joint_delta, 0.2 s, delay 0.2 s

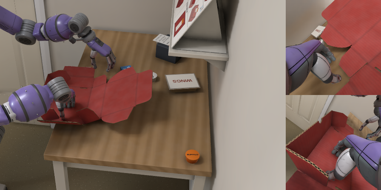R joints 79 30 -53 83 84 -76 -56, 516 -57 797, 1 1 -100, -7 100 1, 55, tips 16 13 124, 21 83 125, 4 83 125, -13 85 122. L joints 65 24 -18 91 28 -81 10, 621 209 838, 0 0 -100, -99 15 0, 45, tips 15 -16 125, 21 -76 126, 4 -77 125, -12 -78 122. Torso joints 379. Base. Camera 897 -1270 1892, -5 78 -63, 99 9 4

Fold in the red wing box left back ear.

R493498494489492505491504t500498501i500500501m500501501r500501500 L439512505542507554483501t500500500i500500500m500500499r500500500 B500500500
